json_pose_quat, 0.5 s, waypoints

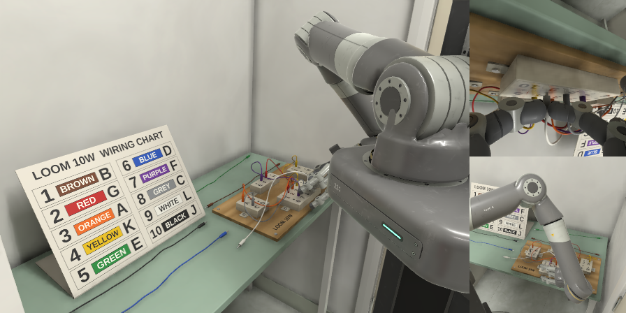R -54 -493 56, 71 -32 -63, 45 89 6, 1, tips 0 -14 158, 30 94 176, 0 10 161, -30 95 176. Base. Camera 464 377 562, -27 -88 -38, -96 29 1
{"arm": {"position": [-0.054, -0.493, 0.056], "rotation": [0.422, 0.221, 0.876, -0.074], "gripper": 0.001, "thumb": [0.000, -0.014, 0.158], "index": [0.030, 0.094, 0.176], "middle": [0.000, 0.010, 0.161], "ring": [-0.030, 0.095, 0.176]}, "base": [0.000, 0.000, 0.000]}

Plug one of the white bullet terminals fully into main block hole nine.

{"arm": {"position": [-0.053, -0.493, 0.048], "rotation": [0.421, 0.222, 0.876, -0.073], "gripper": 0.000, "thumb": [0.000, 0.004, 0.145], "index": [0.030, 0.096, 0.176], "middle": [0.000, -0.017, 0.140], "ring": [-0.030, 0.094, 0.177]}}
